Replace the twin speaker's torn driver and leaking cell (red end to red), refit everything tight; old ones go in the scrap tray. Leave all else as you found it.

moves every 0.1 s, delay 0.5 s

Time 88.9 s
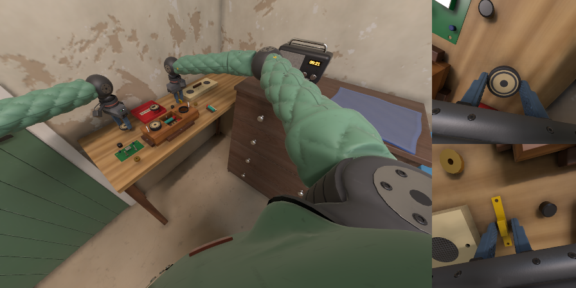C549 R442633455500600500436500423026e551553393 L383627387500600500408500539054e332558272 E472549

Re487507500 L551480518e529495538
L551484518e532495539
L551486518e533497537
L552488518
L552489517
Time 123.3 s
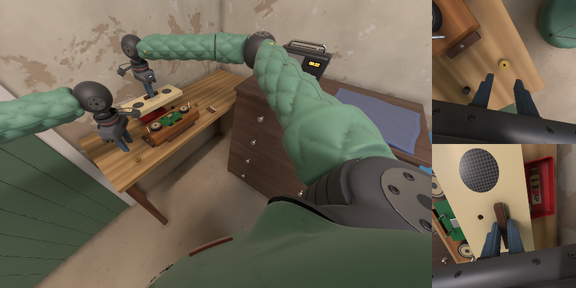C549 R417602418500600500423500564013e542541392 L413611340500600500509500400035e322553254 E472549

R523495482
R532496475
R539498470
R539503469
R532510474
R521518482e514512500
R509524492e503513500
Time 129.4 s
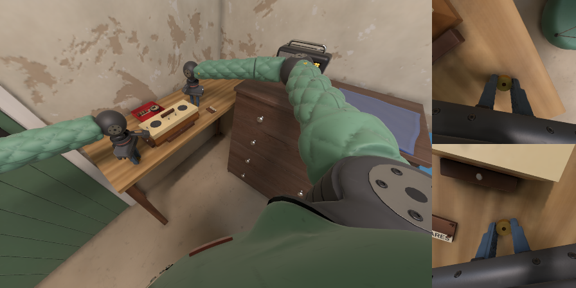C549 R468636447500600500403500523023e580557390 L413635340500600500509500400023e322565254 E472549

R498472492500491500500 L502479508500497500500
R497464487500482500500 L503474515500495500500
R494461480500472500500 L505469524500493500500
R492463475500464500500 L506466533500490500500e513487529
R490466471500459500500e494487501 L508465538500489500500e515484532
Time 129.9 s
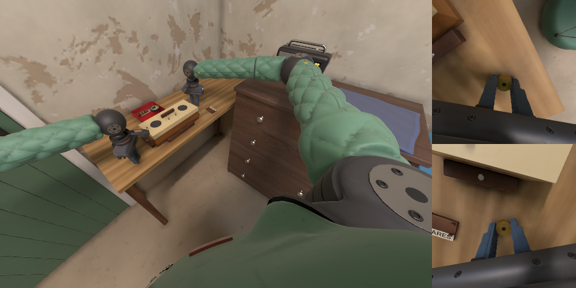C549 R468634447500600500402500522023e580557390 L413634340500600500509500400023e322565254 E472549

R491471470500457499500e494488501 L508467538501489500500
R490473469500456500500e494490501 L508469538501489500500
R491478471500458500500 L506472534501489500500
R493484476500466500500 L505479526500492500500
R495490483500477500500 L503486517500495500500
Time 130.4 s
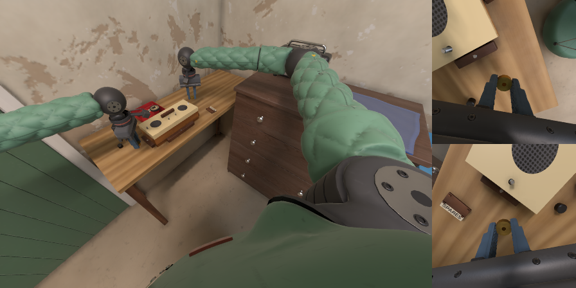C549 R466616438500600500403500477023e583550390 L415619352500600499521499402023e325559262 E472549

R497495491499488500500 L501493508501497500500
L500496502
hold
R500498498
hold
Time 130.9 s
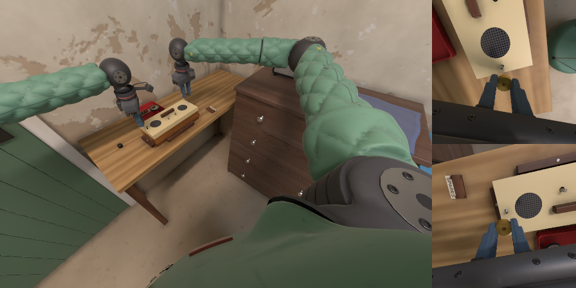C549 R461606424500600500441500419023e583544389 L419606370500600499538499407023e333551276 E472549

hold
hold
R500497498
hold
hold
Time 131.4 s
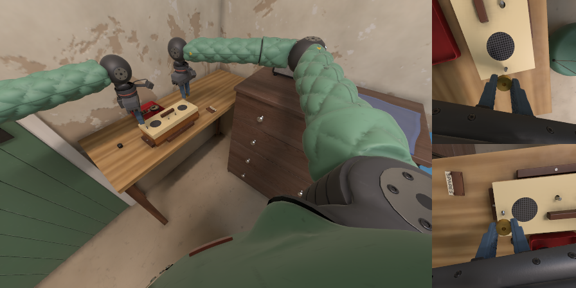C549 R461605423500600499447499416023e583544389 L419605371500600500540500408023e334550277 E472549

hold
R502503498 L501503499
R503508497 L503508500
R503512496 L504512500
R503513496 L503513500500500500500
R502512497 L502512499
R500509498 L501510498
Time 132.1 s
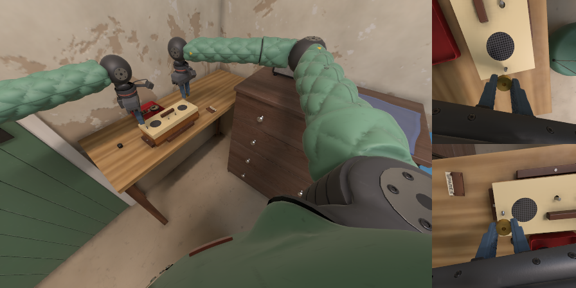C549 R461605423500600499446499416023e583544389 L419605371500600500540500408023e334550277 E472549

R499506499 L500508498
R500505499 L499506499
R500505499 L499507499
R500505499500500499500
hold
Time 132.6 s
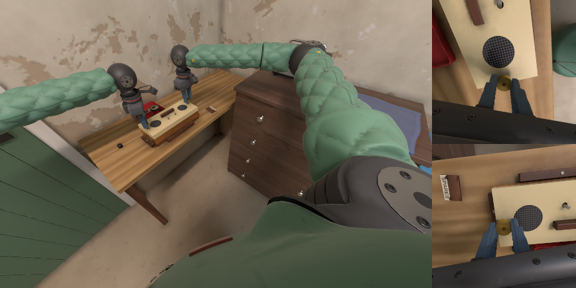C549 R462612422500600499446499416023e585547389 L420612372500600500540500408023e335554278 E472549

hold
L499500499e502499503
Re494503502 L499494499
L498488498e500496500
L497483498
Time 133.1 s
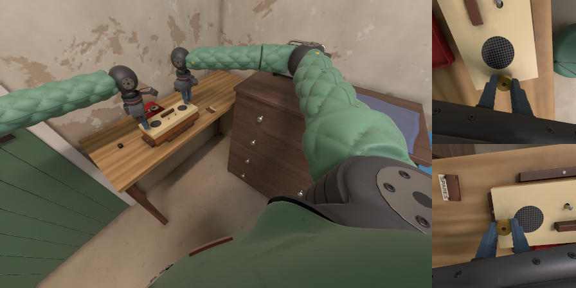C549 R462613423500600500446500416023e584548390 L420613373500600500540500408023e335555280 E472549

L497485496
L496481497
L498487498
hold
hold
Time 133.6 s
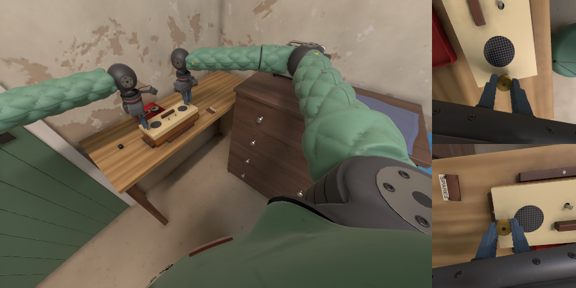C549 R462614422500600500446500416023e584549389 L420611372500600500540500408023e335554279 E472549

hold
L500503499
L502508500
L503513500
L503514500
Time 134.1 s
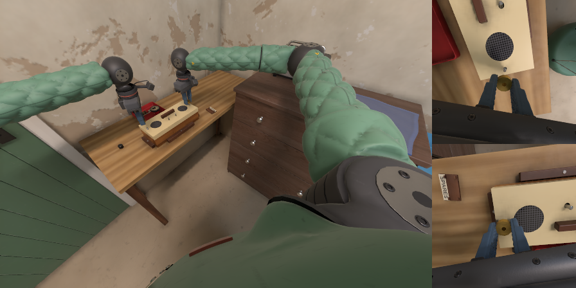C549 R462614423500600500446500416023e584549389 L419606372500600500540500408023e334552278 E472549

L502513500
L501510499
L500508499
L499506499
hold
hold
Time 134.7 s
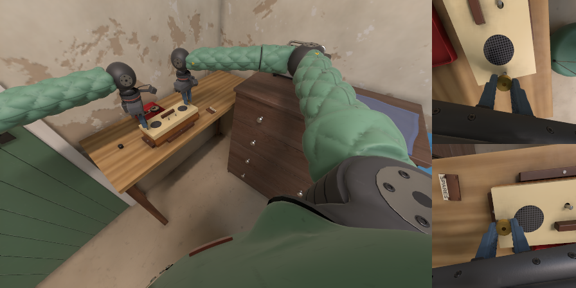C549 R462614423500600500446500416023e584549389 L420611372500600500540500408023e335555279 E472549

L500499499
hold
R500504498
R500499498
R500494498
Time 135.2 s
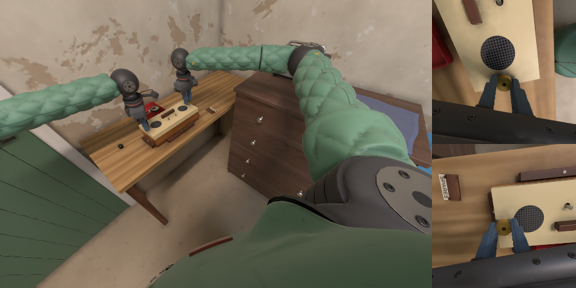C549 R462614423500600500446500416023e584549389 L420616372500600500540500408023e335557279 E472549

R500488498
R499483499
R497481500
R496482501
R497488500
hold
R499498499
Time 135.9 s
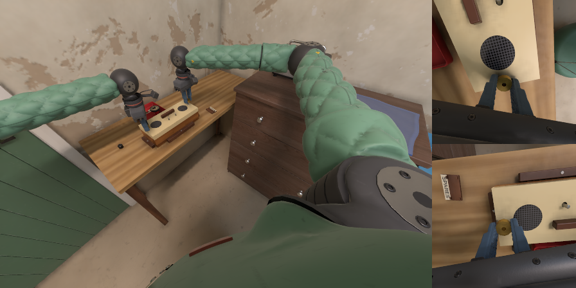C549 R462611422500600500446500416023e584548389 L420615372500600500540500408023e335557278 E472549

hold
hold
hold
R501503498
R502507497
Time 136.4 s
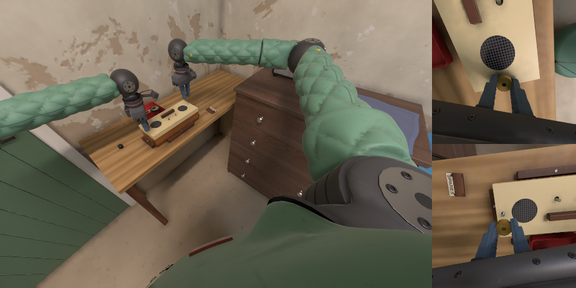C549 R461606423500600500446500416023e583545389 L420616372500600500540500408023e335557278 E472549

R503512496
R503514497
R502513498
R501509498
R500507498
R500506499
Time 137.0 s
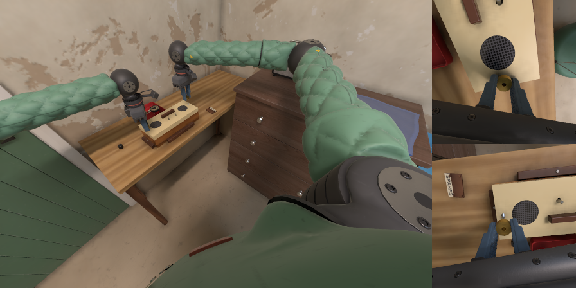C549 R462608422500600500446500416023e584546389 L420616372500600500540500408023e335557278 E472549

R499505499
hold
hold
R500499499
R500495499
